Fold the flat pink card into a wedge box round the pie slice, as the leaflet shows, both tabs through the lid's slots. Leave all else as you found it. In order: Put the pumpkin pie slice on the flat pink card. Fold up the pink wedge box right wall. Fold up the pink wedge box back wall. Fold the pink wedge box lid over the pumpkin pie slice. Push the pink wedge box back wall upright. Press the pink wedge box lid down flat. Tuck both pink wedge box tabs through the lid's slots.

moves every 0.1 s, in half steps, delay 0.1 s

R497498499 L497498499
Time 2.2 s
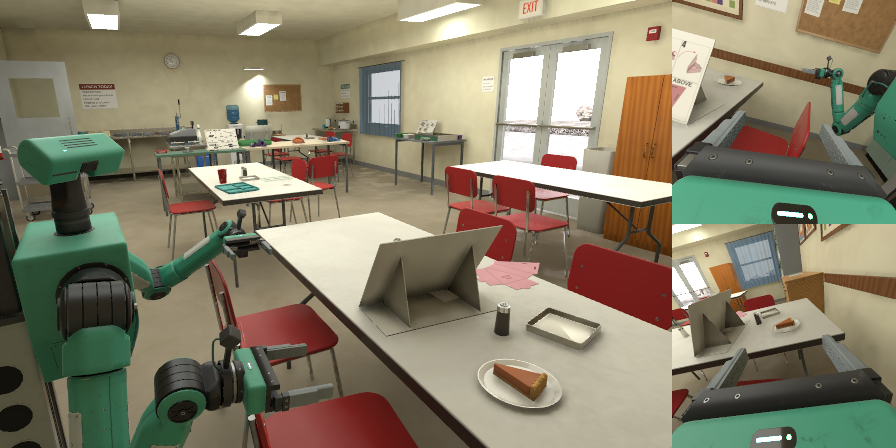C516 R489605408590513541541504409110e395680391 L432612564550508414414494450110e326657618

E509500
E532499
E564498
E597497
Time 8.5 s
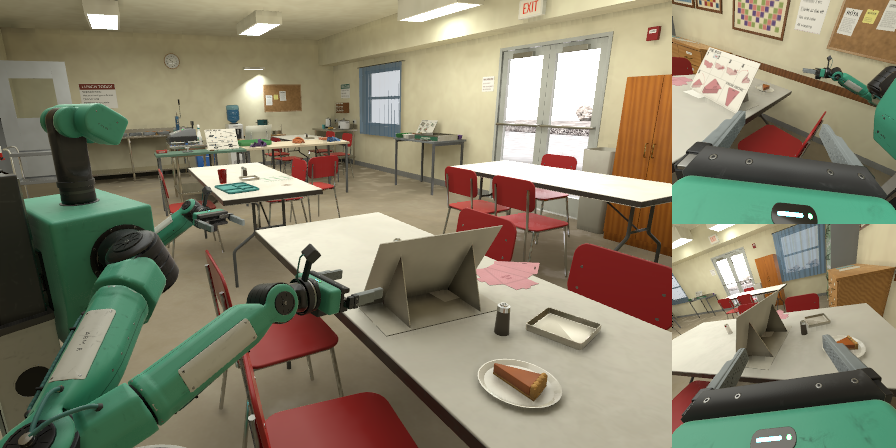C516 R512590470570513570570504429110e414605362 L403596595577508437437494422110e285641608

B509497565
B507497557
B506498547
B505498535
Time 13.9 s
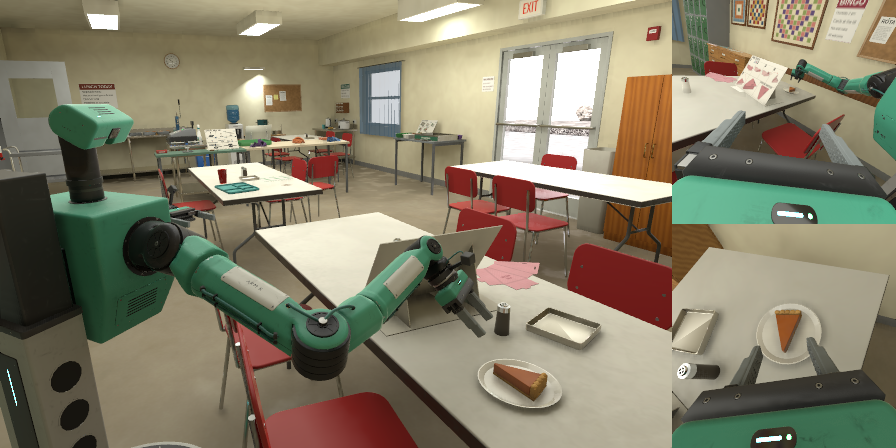C516 R586626471559573465444506417066e492598421 L381595608589508455455494411110e263641595

R535522479498526512500
R524516483498520510500
R512506488500512506500
hold
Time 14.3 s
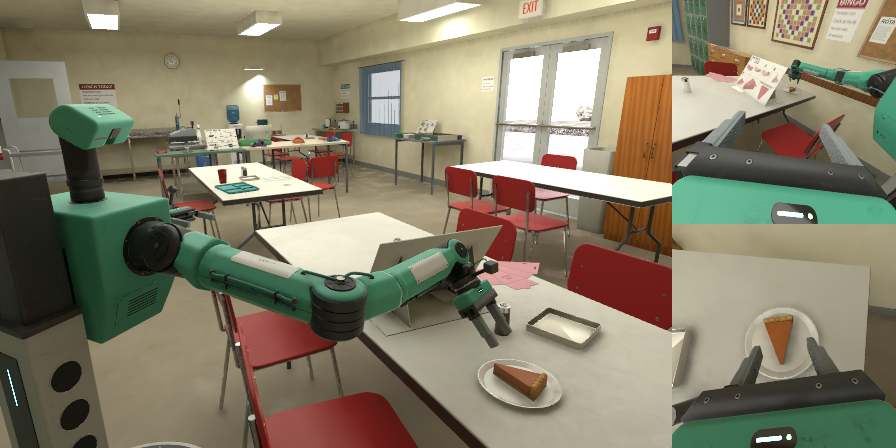C516 R592630468547577456431500427066e498586428 L381595608589508455455494411110e263641595

R496498500
hold
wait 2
R496496500
R494494500
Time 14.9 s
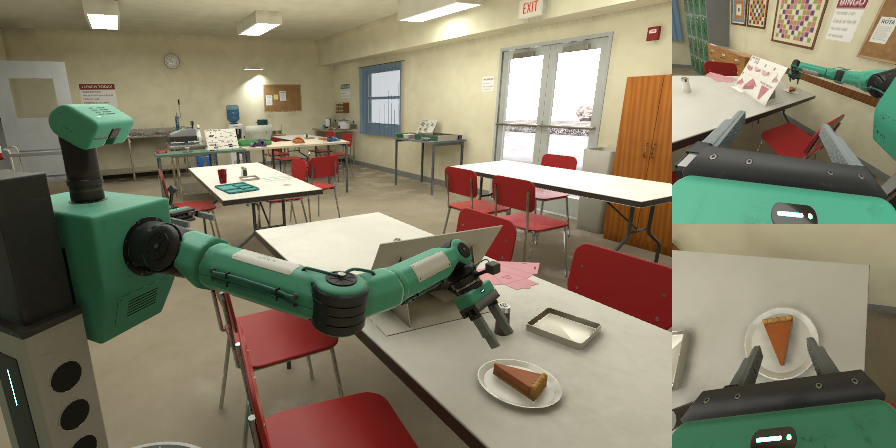C516 R592631468547577456431500427066e498586428 L381595608589508455455494411110e263641595

hold
hold
hold
R518526491
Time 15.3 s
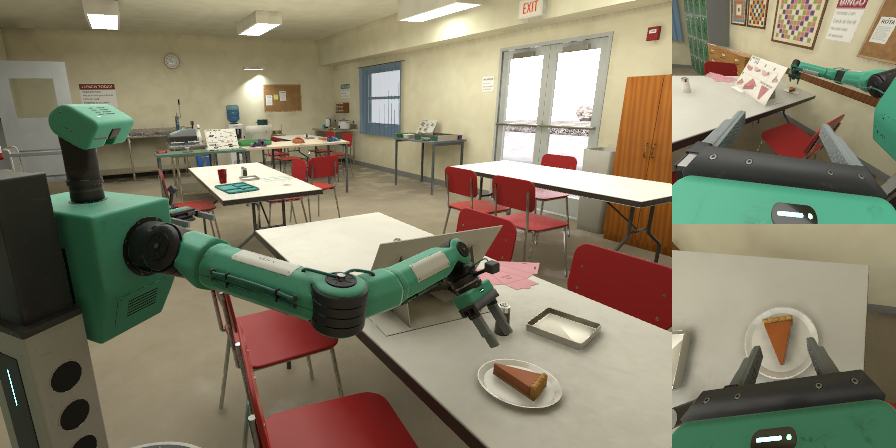C516 R592630468547577456431500427066e498586428 L381595608589508455455494411110e263641595

R540556483498502500500
R547566479498504500500
R541562481500504498500
R522558489
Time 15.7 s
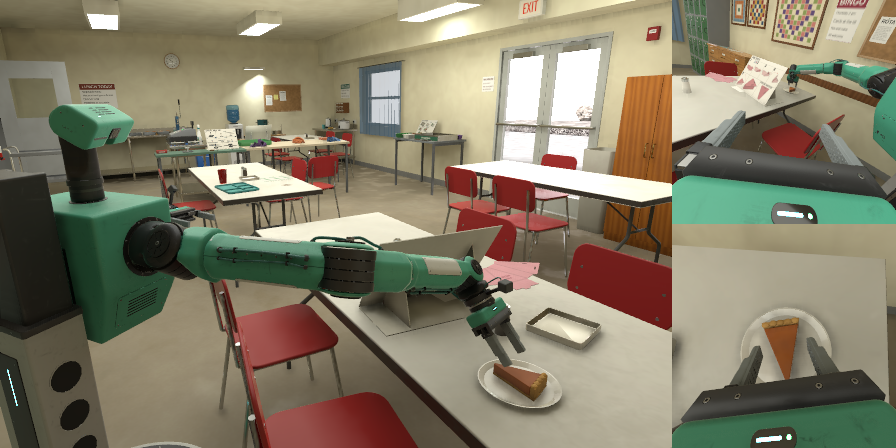C516 R601644464546576454430499429066e504568441 L381595608589508455455494411110e263641595

R508554494
R500536496
R498516500502500500500
hold
